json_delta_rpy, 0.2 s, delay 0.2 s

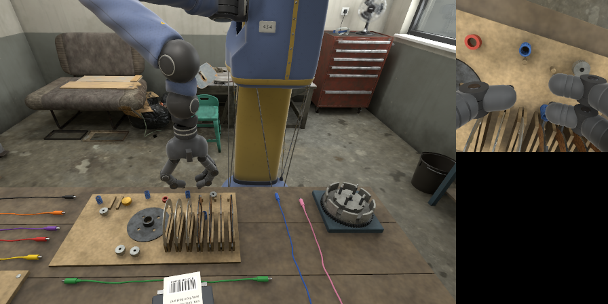R 699 -308 89, 1 0 -100, -29 96 0, 28, tips 0 -26 158, 15 24 160, -15 24 160. Base. Camera 1228 -190 579, -82 -1 -57, -2 100 1

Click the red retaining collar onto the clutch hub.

{"arm": {"position": {"x": -0.9, "y": -30.7, "z": -12.3}, "rotation": {"roll": 0.1, "pitch": 0.5, "yaw": 0.4}, "grip": 0.19}}
